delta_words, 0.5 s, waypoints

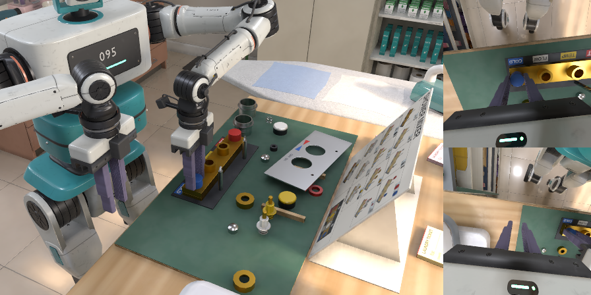R -209 590 658, 0 100 0, 44 0 90, 26. L -64 702 862, 0 100 0, 41 0 91, 37. Base. Camera 762, 0 57 82, 100 0 0

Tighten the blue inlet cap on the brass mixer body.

R right 0 L cw 11 close 37 B500500500
